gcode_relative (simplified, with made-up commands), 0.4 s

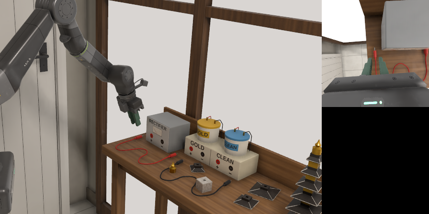R 636 339 83, 31 15 -94, 44 -90 0, 19. Camera 268 -1175 702, 28 90 -33, 96 -28 5

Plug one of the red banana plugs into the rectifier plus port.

G91 G1 X11.4 Y6.4 Z-47.4 A-0.1 B0.2 C-1.0 S19.8
